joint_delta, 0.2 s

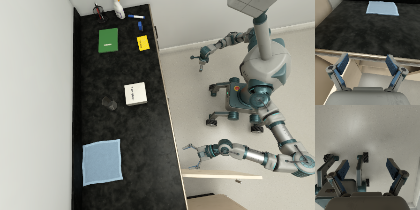R joints 41 37 -31 125 38 -108 46, 429 -219 422, 0 0 -100, 0 -100 0, 96. L joints 88 121 -60 128 48 -38 -114, 498 597 787, 80 38 -47, 41 -91 -3, 96. Torso joints 23. Base. Camera 581 619 1762, 12 -30 -95, -98 -17 -8

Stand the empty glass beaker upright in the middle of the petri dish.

L479427580431508419493500 B500500500
